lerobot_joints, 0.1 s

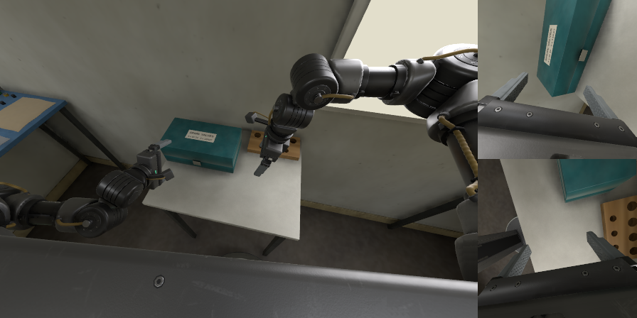R joints 94 17 -95 112 -71 -1 103, 461 -38 221, 3 25 -97, 99 -13 0, 110. L joints 38 60 -97 143 66 -62 -67, 457 288 188, 84 -11 -53, -52 7 -85, 110. Torso joints 826. Base. Head 5 55. Camera 122 6 691, 57 5 -82, 9 -100 0
{"right_j1.pos": 94.0, "right_j2.pos": 17.3, "right_j3.pos": -94.6, "right_j4.pos": 111.9, "right_j5.pos": -71.0, "right_j6.pos": -0.7, "right_j7.pos": 102.5, "right_grip.pos": 100, "left_j1.pos": 38.4, "left_j2.pos": 60.1, "left_j3.pos": -96.7, "left_j4.pos": 143.4, "left_j5.pos": 65.9, "left_j6.pos": -61.9, "left_j7.pos": -66.6, "left_grip.pos": 100, "t1.pos": 826.4, "forward.pos": 0.0, "left.pos": 0.0, "turn_left.pos": 0.0, "pan.pos": 4.9, "tilt.pos": 55.0}

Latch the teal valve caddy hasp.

{"done": true}
